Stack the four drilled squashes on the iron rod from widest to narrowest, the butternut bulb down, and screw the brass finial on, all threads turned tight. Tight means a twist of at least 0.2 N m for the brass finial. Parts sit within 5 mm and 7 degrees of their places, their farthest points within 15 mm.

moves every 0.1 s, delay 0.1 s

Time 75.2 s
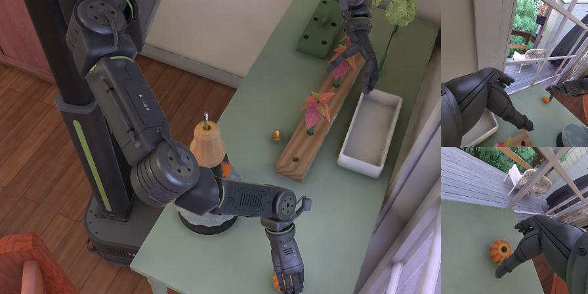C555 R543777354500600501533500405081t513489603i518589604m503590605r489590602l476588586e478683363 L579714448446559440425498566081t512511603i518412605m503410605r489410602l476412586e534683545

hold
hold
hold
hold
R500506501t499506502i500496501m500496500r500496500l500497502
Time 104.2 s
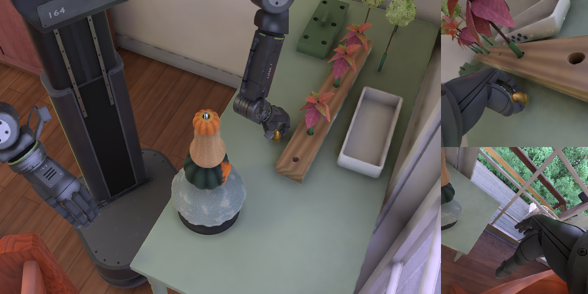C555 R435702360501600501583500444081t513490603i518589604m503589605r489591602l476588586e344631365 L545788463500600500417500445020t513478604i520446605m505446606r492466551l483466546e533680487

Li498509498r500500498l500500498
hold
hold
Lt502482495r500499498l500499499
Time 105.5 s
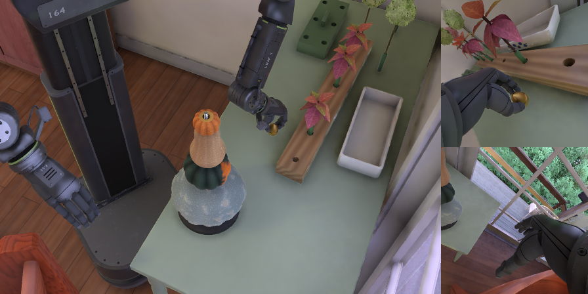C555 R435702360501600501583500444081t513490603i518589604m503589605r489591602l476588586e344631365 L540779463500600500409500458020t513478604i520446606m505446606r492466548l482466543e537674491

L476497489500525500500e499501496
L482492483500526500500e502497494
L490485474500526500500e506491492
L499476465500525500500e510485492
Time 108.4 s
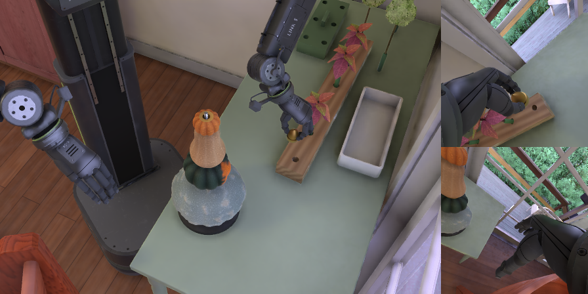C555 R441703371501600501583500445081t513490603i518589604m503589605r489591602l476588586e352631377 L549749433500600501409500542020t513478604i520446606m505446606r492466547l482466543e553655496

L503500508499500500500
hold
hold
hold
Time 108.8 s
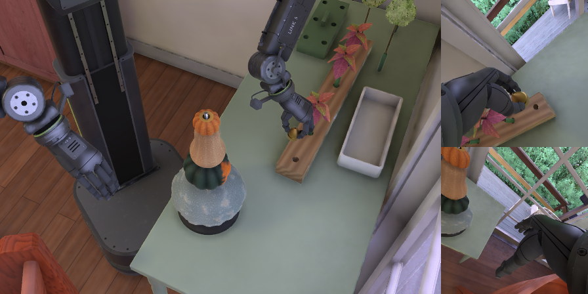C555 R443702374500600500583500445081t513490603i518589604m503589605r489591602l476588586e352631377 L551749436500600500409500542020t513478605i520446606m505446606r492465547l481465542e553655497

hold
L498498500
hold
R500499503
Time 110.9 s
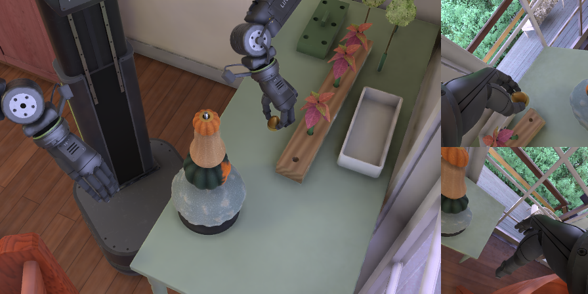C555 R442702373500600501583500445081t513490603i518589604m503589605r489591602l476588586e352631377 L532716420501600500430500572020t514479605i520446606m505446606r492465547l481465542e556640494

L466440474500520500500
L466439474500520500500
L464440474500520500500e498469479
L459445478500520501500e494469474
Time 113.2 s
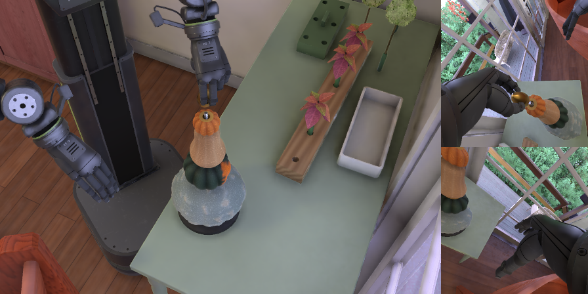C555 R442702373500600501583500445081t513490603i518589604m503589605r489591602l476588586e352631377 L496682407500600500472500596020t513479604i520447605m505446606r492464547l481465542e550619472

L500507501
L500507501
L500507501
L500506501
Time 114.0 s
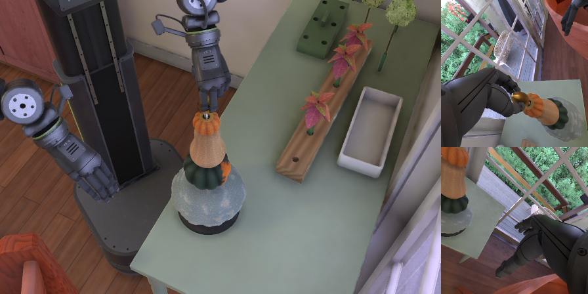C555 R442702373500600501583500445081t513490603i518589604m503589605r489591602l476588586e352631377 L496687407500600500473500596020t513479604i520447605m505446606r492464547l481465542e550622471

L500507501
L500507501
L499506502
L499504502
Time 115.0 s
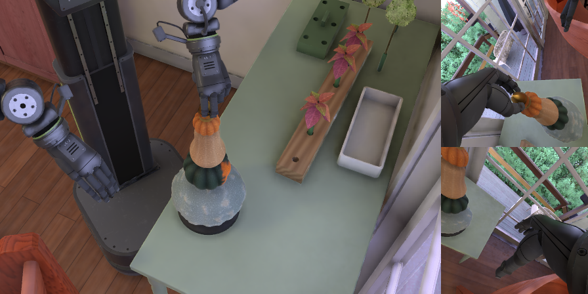C555 R442702373500600501583500445081t513490603i518589604m503589605r489591602l476588586e352631377 L496690407500600499473501596020t513479604i520447605m505446605r492464547l481465542e550624471

L499500502500517501500
L499500502501536500500
L499500503501551500500e505482524
L499500503500556500500
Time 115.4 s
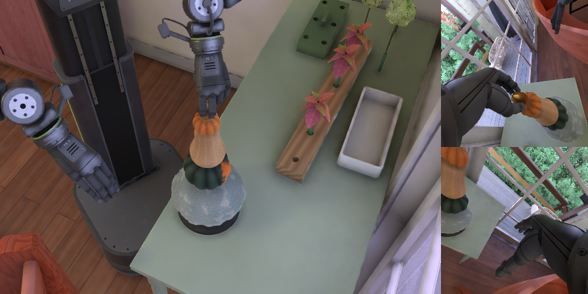C555 R442702373500600501583500445081t513490603i518589604m503589605r489591602l476588586e352631377 L496690407500600500497500600020t513479604i520447605m505446605r492464547l481465542e552621476

L499500503499554501500t502482495i498509497m500511495
L500500503499550501500
L501500501499546500500e497493496
L501499500498544500500e504523499
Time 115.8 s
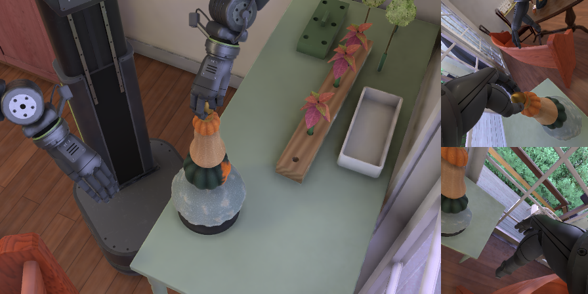C555 R442702372500600501583500445081t513490603i518589604m503589605r489591602l476588586e352631377 L495691407500600501560499580020t511478604i519446605m505445605r492464547l481465542e551613478

L501499501499546500500
L501499502499553501500
L501499502500561501500
L500500502500567501500e489528465
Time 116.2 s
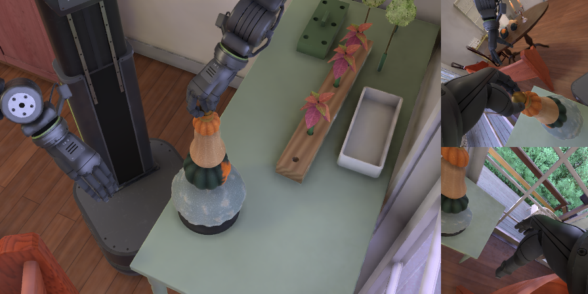C555 R442702373500600501583500445081t513490603i518589604m503589605r489591602l476588586e352631377 L496690407501600500593499536021t513478604i519446605m505445605r492464547l481465542e552625475

L500500502500570501500e481517453
L500500502500571501500e474498447
L500499501500571501500e466480443
L499500501500571500500e452454438
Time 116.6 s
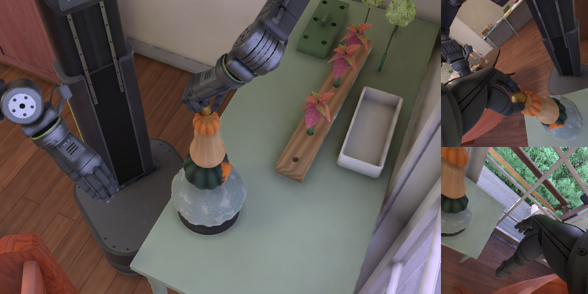C555 R442702373500600501583500445081t513490603i518589604m503589605r489591602l476588586e352631377 L495690407500600499595500468021t513478604i519446605m505445605r492464547l481465542e545627460

L499499501500571499500e432432435
L500499501500571498500e414424439
L501499500500568498500e410435451
L502498500500550498500t497481495m500509497e431459468
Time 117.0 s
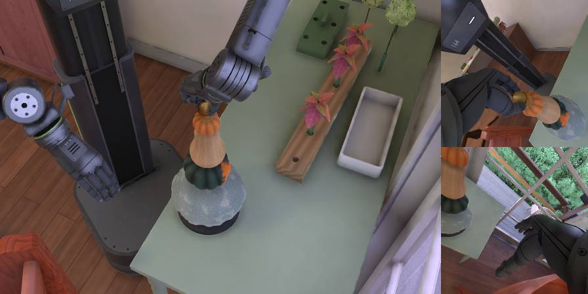C555 R442702373500600501583500445081t513490603i518589604m503589605r489591602l476588586e352631377 L495691408498600499535500406021t516479605i519446605m506447605r492464547l481465542e522605442

hold
L502499500500512499500
hold
hold
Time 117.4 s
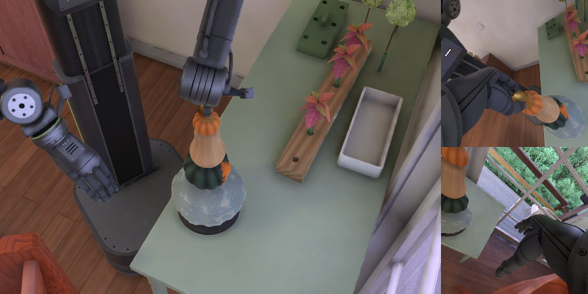C555 R442702373500600501583500445081t513490603i518589604m503589605r489591602l476588586e352631377 L495690407499600500511500401021t514478605i519446605m506445606r492464547l481465542e512600438

hold
Lt499483495m499511495
hold
L500499501500500500500
hold
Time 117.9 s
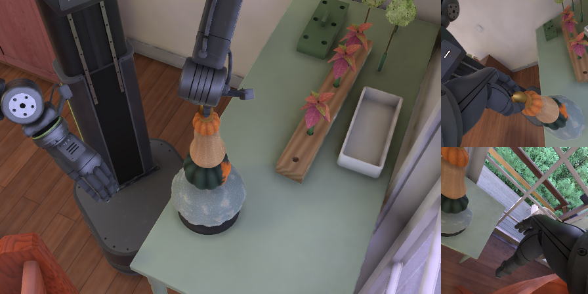C555 R442702373500600501583500445081t513490603i518589604m503589605r489591602l476588586e352631377 L496690407499600500510500401021t513478605i519446605m506445605r492464547l481465542e512600438

hold
hold
L500500501499499499500t499488497i499507498m500508497
L500500500499498498500t500496499i500502499m500502499
L500500500499495498500t500501500i500499500m500499500
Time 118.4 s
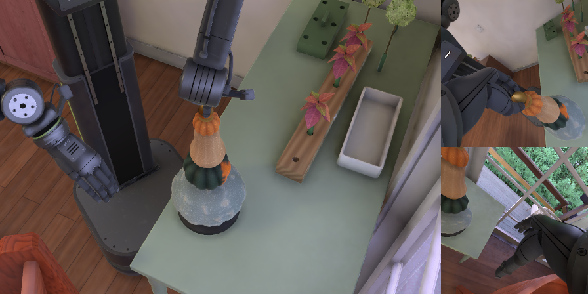C555 R442702373500600501583500445081t513490603i518589604m503589605r489591602l476588586e352631377 L496690407498600500510500401021t513478605i519446605m506445605r492464547l481465542e512600438

L500500500499489499500t500501500i500499500m500498500e509506502
L500500501500472499500t500502500i499499500m500498500e530516511
L500500501500453500500t500503500i499498500m500498500e550525523
L501500502500439500500t500506500i499494500m500493500r500500501l500500501e562531535
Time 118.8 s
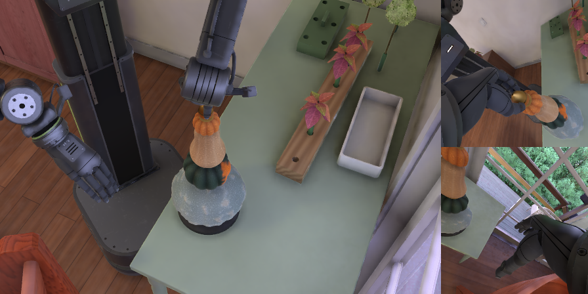C555 R442702373500600501583500445081t513490603i518589604m503589605r489591602l476588586e352631377 L495691407500600499528499404025t513480605i520442605m506443605r492464547l481465542e519604441

L502500502500433501500i500494500r500501503l500501503e564533545
L502499503500431501500t500503500i501496500m499496500l501502505e561536552
L502499503500430501500r500502505l500501503e555536557
L501498502500429501500r500500504l501502503e546528559
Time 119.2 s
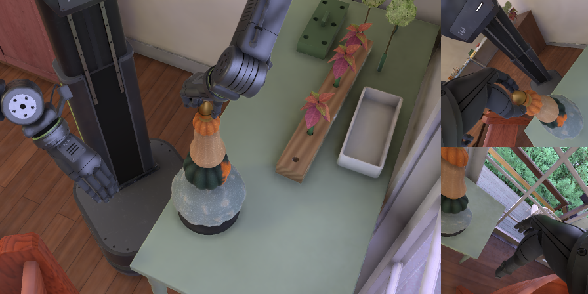C555 R442702373500600501583500445081t513490603i518589604m503589605r489591602l476588586e352631377 L495691407501600499585499448036t513485605i520437605m506437606r492465550l482466546e540614456

L501498501500429502500r500500503l501501503e535519555
L500498501499429502500r500500502
L499498501499433502500t500499500
L498497501499447502500r500500501l500500501e504475524
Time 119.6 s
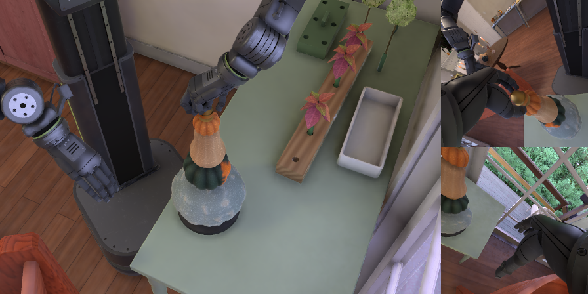C555 R442702373500600501583500445081t513490603i518589604m503589605r489591602l476588586e352631377 L496691407501600500594499534036t513485605i520437605m505437606r492466554l483467549e549615472

L497497501499463502500r500500501
L498498501499475502500
L498499501499481501500
L499500501500483500500r500501501
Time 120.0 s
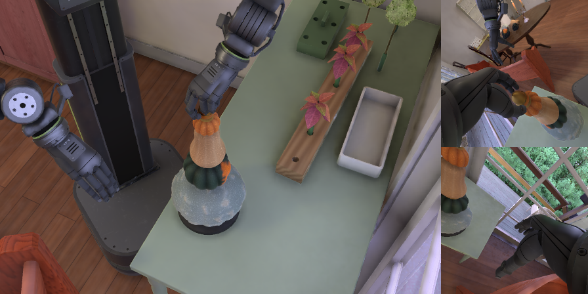C555 R442702373500600501583500445081t513490603i518589604m503589605r489591602l476588586e352631377 L496691407500600499576501566036t513484605i520437605m505437606r492466555l482468550e548607474

L500500502500483500500e478463485
L500499503500484500500e477467485
L499499503501484500500
L497500504502477501500
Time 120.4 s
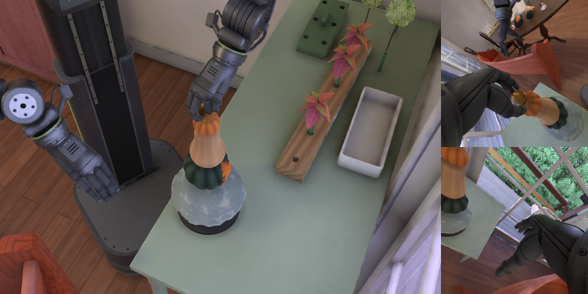C555 R442702373500600501583500445081t513490603i518589604m503589605r489591602l476588586e352631377 L496691407500600499562500578036t513484605i520437605m505437606r492467556l482468550e541596470

L498501503501465501500
L502500500499453500500
L506497498497442499500e518552505
L504496497497435499500e503535483
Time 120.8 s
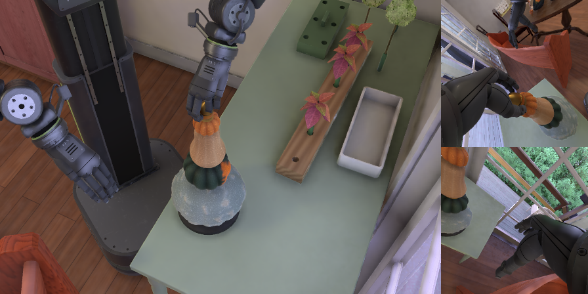C555 R442702373500600501583500445081t513490603i518589604m503589605r489591602l476588586e352631377 L495692408500600503531498595036t513484605i520437605m505437606r492467556l482468550e550612475

L501496498497431499500e488517462
L498497498498430500500e473495446
L497498499499430500500e456473436
L499499500500430499500e443459435
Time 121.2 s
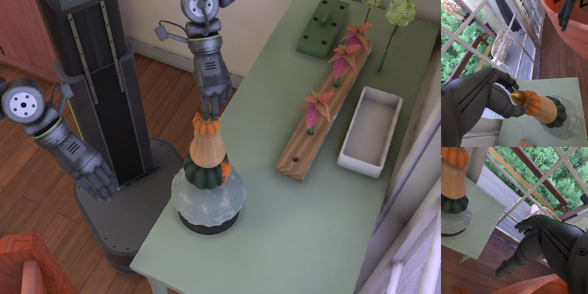C555 R442702373500600501583500445081t513490603i518589604m503589605r489591602l476588586e352631377 L496691407498600500456499590036t513484605i520437605m505437606r492467556l482468550e543613462

L500499502500430498500e433454440
L501499502501430498500e430458450
L501498503501429498500e430462460
L501498502501429499500e438473469
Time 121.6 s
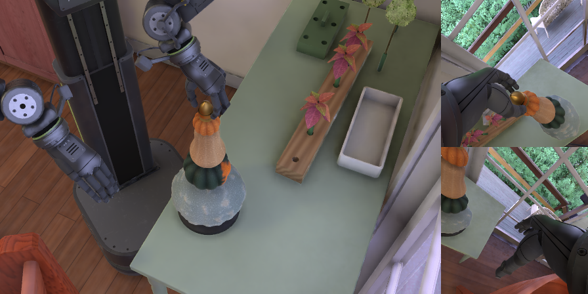C555 R442702373500600501583500445081t513490603i518589604m503589605r489591602l476588586e352631377 L496691407499600500403499524036t513484605i520437605m505437606r492467556l482468550e522600445

L500498502500429499500e454488476
L499498501500433500500e463494482
L499499501500451500500e473497488
hold
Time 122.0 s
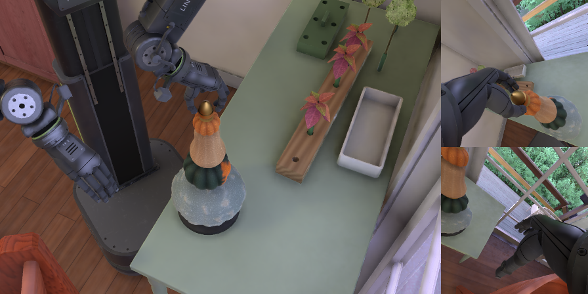C555 R442702373500600501583500445081t513490603i518589604m503589605r489591602l476588586e352631377 L496691407500600499409499458036t513484605i520437605m505437606r492467556l482468550e509596439

L500499501500489500500
hold
hold
hold
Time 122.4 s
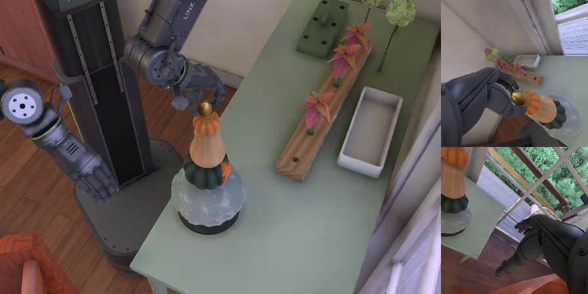C555 R442702373500600501583500445081t513490603i518589604m503589605r489591602l476588586e352631377 L496691407500600499417499444036t513484605i520437605m505437606r492467556l482468550e507596439

hold
L500500502500502500500t500497500i500503500m500503500
L500500502500504500500t500495500i500505500m500506500e505503500
L500500502500505500500t500495500i500505500e507505500
L500499502500510500500t500495500i500505500m500506500e509505501
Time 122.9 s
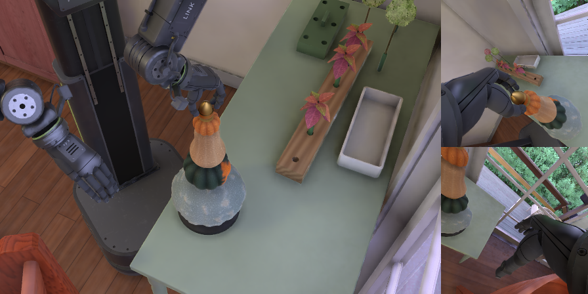C555 R442702373500600501583500445081t513490603i518589604m503589605r489591602l476588586e352631377 L496691407500600499415500447027t513480605i520441605m505441606r492467556l482468550e508596439

L501500502500527500500t499495500i500505500m500506500e513503505
L501499502499546500500t499495500i500505500m500501500
L500499501499560500500t500496499i500502500m500502499e506484513
L499499501499566499500t501489497i499503499m500505498r500500498l500499499
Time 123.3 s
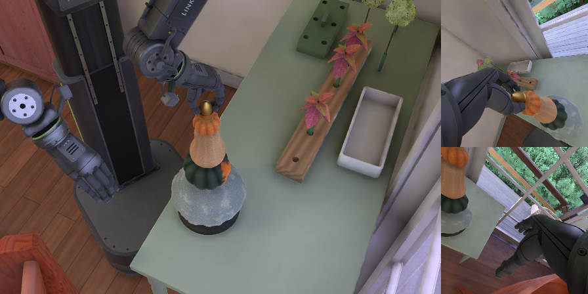C555 R442702373500600501583500445081t513490603i518589604m503589605r489591602l476588586e352631377 L496691407499600499403499476023t513479605i520445606m505444606r492467556l482468550e511595441

L499500502500569499500t502482494i499506497m500508496l500500498e525491522
L499500502500570500500t502481493i499507497m500509496r500500497e550510530
L500500502500570500500t501481494i499508498m500511496l501500498e560517538
L501499502499569500500m500512496r500500498l501499498e565524547
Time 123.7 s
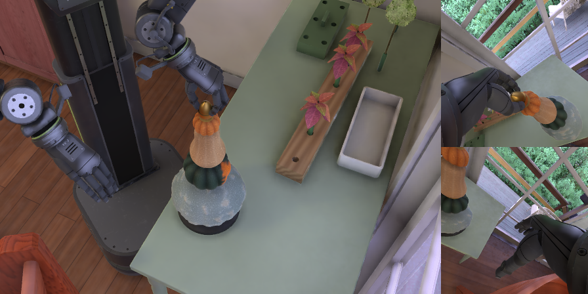C555 R442702373500600501583500445081t513490603i518589604m503589605r489591602l476588586e352631377 L496691407499600500420499559021t513477604i520445605m505443605r492467553l482467548e523594449

L500499502499569500500r500500498e566534556
L500499502499569500500m500511496r500500498l500500498e565543564
L501499502499570500500e555545565
L501500502498568500500r500500498l500500498e539536555
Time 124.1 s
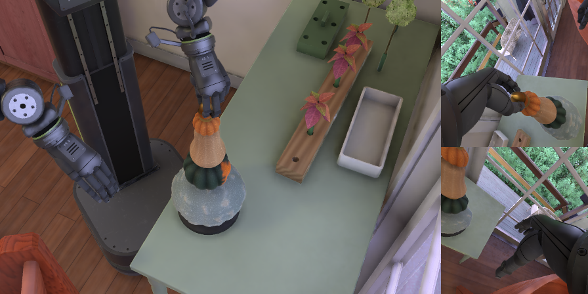C555 R442702373500600501583500445081t513490603i518589604m503589605r489591602l476588586e352631377 L495691407500600501485499599020t513477604i520446605m505443606r492467551l483467545e544606467

L501500502498557500500e522521537
L501499501498545500500e508504519
L500500501499536501500r499499498l500499499
L500500501500532501500
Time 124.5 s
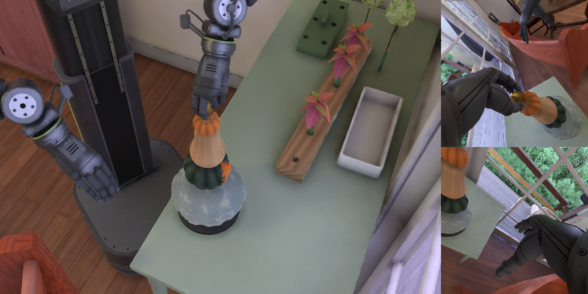C555 R442702373500600501583500445081t513490603i518589604m503589605r489591602l476588586e352631377 L495691408501600500538500592020t513477604i520445605m505443606r492467549l482467544e549609476

L501499500499530500500e489480489
L501499499499530500500
L501499499499532500500
L501499500499534500500
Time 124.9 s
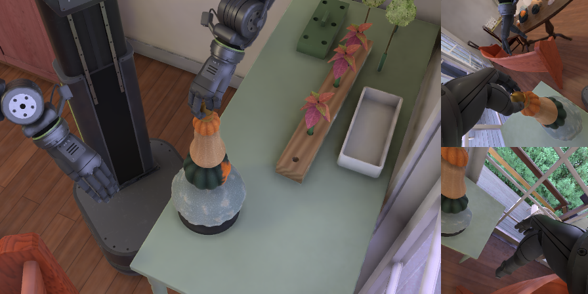C555 R442702373500600501583500445081t513490603i518589604m503589605r489591602l476588586e352631377 L496691407501600500571500571020t514477605i520446605m505444606r491466548l482466543e549609476

L501499500500540501500r500499499l500499499
L501499500500551500500
L500499501500561500500e495537473
L500499501500567501500e487525462
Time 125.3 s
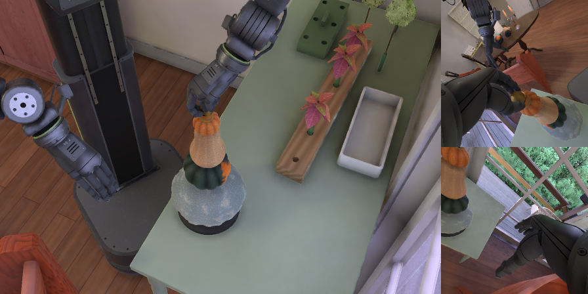C555 R442702373500600501583500445081t513490603i518589604m503589605r489591602l476588586e352631377 L496691407501600500594499534020t514477605i520445605m505444606r492465547l482465543e551623473

L500499501500570501500e479512453
L499499501500570501500e471496447
L499499501500571500500e461478442
L498499501500571499500e444450438
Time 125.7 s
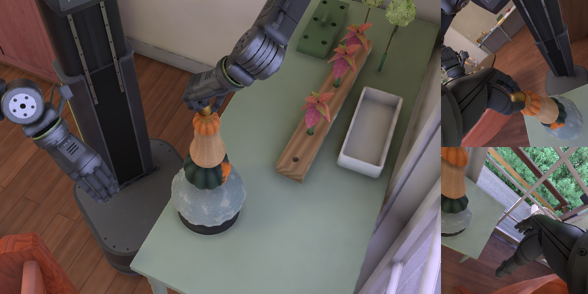C555 R442702373500600501583500445081t513490603i518589604m503589605r489591602l476588586e352631377 L496691407499600499591500459020t514477605i520445605m505444606r492465547l482465543e543624458

L498499501500571499500e424433437
L499499500500570498500e410431444
L500498500500559498500e419449459
L501498500500539498500t497481494r500499500
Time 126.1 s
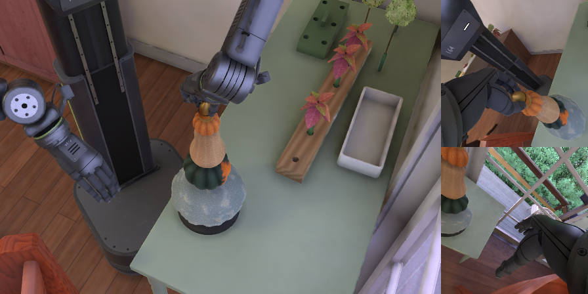C555 R442702373500600501583500445081t513490603i518589604m503589605r489591602l476588586e352631377 L495691407498600499535500406020t516478605i520446605m505445605r492465547l482465543e518604441

hold
hold
Lt496482494
hold
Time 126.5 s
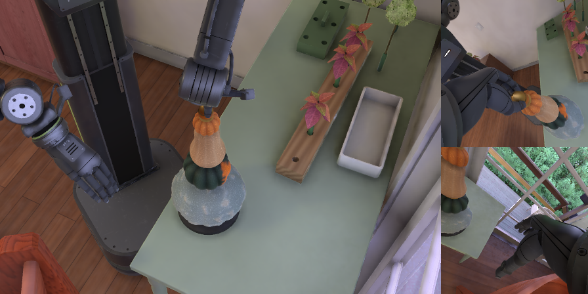C555 R442702373500600501583500445081t513490603i518589604m503589605r489591602l476588586e352631377 L496691407499600500511500401020t514477604i520445605m505444606r492464547l482465543e512601438

Lt497485495i499507498m500510496
Lt498484495
Lt498487496i499506498m500509496
Lt499495499i499502500m500503499
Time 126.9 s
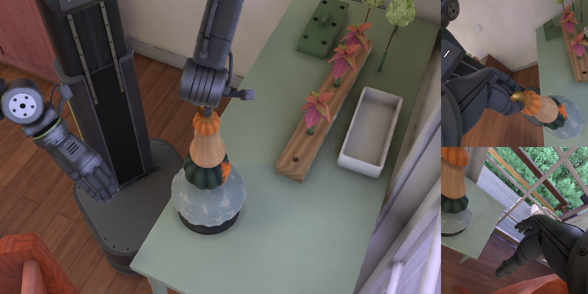C555 R442702373500600501583500445081t513490603i518589604m503589605r489591602l476588586e352631377 L496691407499600500510500401021t514477604i520445605m506443606r492464547l482465543e512601438

L499500501500499499500t500501500i500499500m500499500
L499500501500496499500t500501500i500499500
L499500501500491500500t500502500i500499500m500498500
L500500501499474500500t500502500i500498500m500497500e527513510
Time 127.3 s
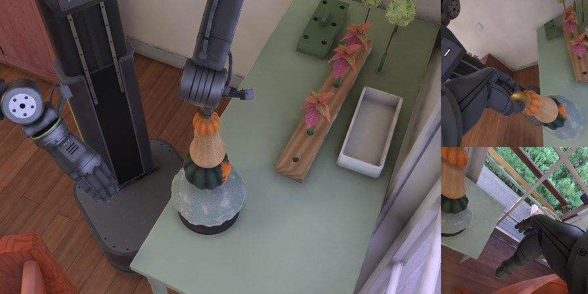C555 R442702373500600501583500445081t513490603i518589604m503589605r489591602l476588586e352631377 L496691407500600500514500401024t514479605i521443606m506442606r492464547l482465543e512601438

L500500502499455500500t500505500i499495500m500495500r500500501l500500501e549524522
L501500502500441501500t499506500i499493500m500495500r500500503l500501503e562532533
L502500503500434501500t499504500i499495499m500497499r500501503e565536543
L503500503501431501500i500498500r500502505l501502504e561535551
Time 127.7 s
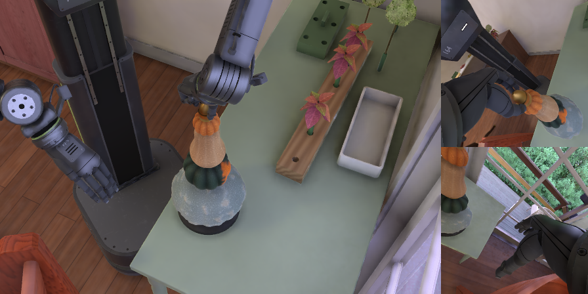C555 R442702372500600501583500445081t513490603i518589604m503589605r489591602l476588586e352631377 L495691407500600499565499424035t513484605i520436606m506437606r492465549l482465545e530609447

L502499502500430501500i500501500r500501503l500501502e555535556
L500498502500430501500i500501500r500500503e546531557
L500498501500430502500r500500502l500500501
L500498501499430502500e525502550
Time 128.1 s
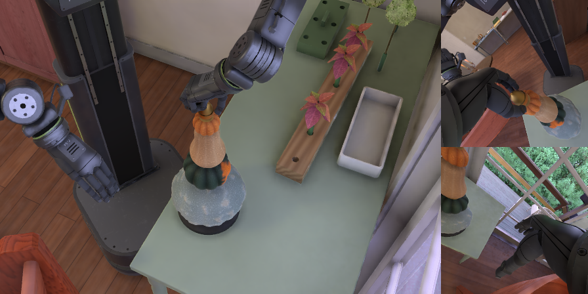C555 R442702373500600501583500445081t513490603i518589604m503589605r489591602l476588586e352631377 L496691407501600500600499502036t513484605i520437605m506437605r492466554l482467547e546618464

L500498501499432502500r500500502l500500501
L499498501499446502500l500500501e506480526
L498497501499463502500r500500501l500500501
L497498501499476502500l501501502
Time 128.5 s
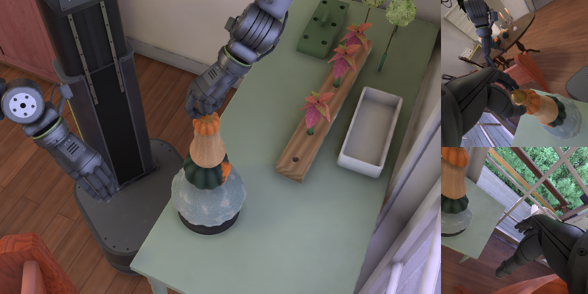C555 R442702373500600501583500445081t513490603i518589604m503589605r489591602l476588586e352631377 L496691407500600500584500554036t513484605i520437605m506437605r492466555l482467549e549612474

L498499501499482501500l501500501
L499500502500484500500
L499500502500485500500
L499499501500485500500
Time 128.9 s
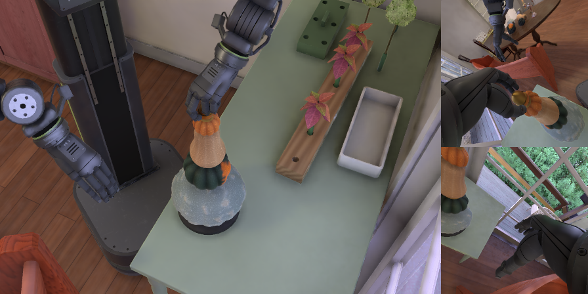C555 R442702373500600501583500445081t513490603i518589604m503589605r489591602l476588586e352631377 L496691407500600499572501569036t513484605i520437605m506437605r492466555l482467550e546604473

L499499502500485500500e479469486
L500499503501485500500e490485494
L497501504501478500500e517524514
L499500503501467500500e532552525
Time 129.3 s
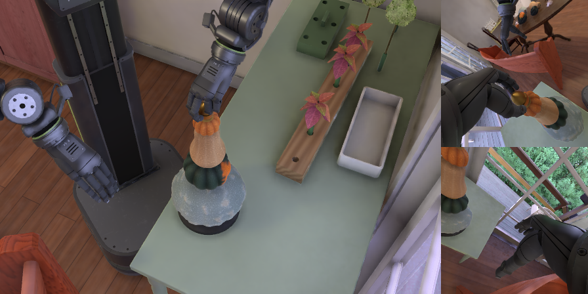C555 R442702372500600501583500445081t513490603i518589604m503589605r489591602l476588586e352631377 L494692408500600502556498583036t513484605i520437605m506437605r492466555l482467550e543599471

L502499500498456500500
L506497497497446499500
L504497497497438500500
L501497498498433500500e493522468
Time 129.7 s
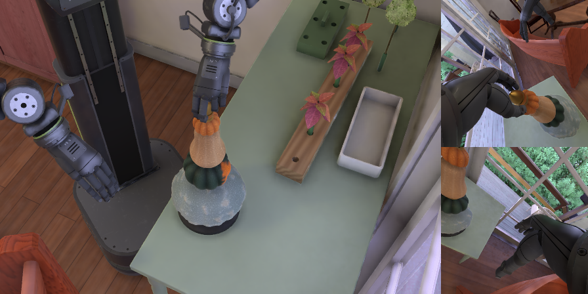C555 R442702373500600501583500445081t513490603i518589604m503589605r489591602l476588586e352631377 L496691408500600501499499600036t513484605i520437605m506437605r492466555l482467550e551616475

L498498499498431500500e476499448
L498498499499430500500e460476436
L498499500499430499500e445457432
L500499501500430498500e434449437
